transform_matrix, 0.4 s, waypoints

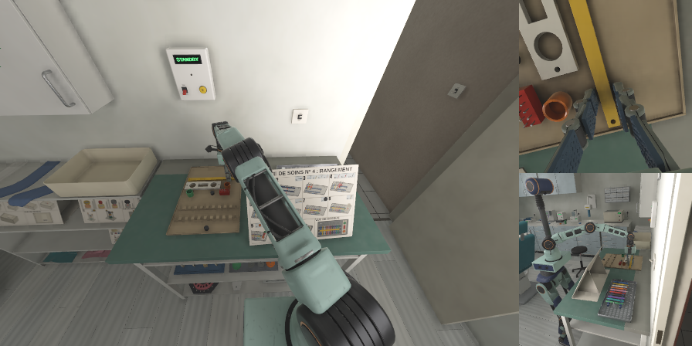R 672 267 30, 3 0 -100, 100 0 3, 25. Base. Camera 3 132 682, 72 -3 -69, -4 -100 0
matrix: 0.001 1.000 0.026 0.672 1.000 -0.001 0.002 0.267 0.002 0.026 -1.000 0.030; gripper: 0.025
base: 0.000 0.000 0.000

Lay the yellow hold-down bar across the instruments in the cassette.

matrix: 0.001 1.000 0.027 0.672 1.000 -0.001 0.003 0.267 0.003 0.027 -1.000 0.028; gripper: 0.009
